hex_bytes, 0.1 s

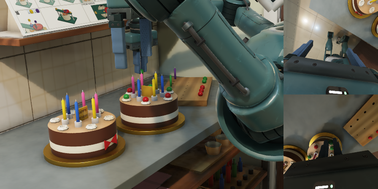R -21 280 1334, -5 100 6, 76 0 65, 16. L -22 139 787, 0 100 0, 39 0 92, 110. Base. Camera 427, -2 27 96, 100 6 0

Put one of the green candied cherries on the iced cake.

7BD6CE7DF800800800DDB800800800800800800000800800800
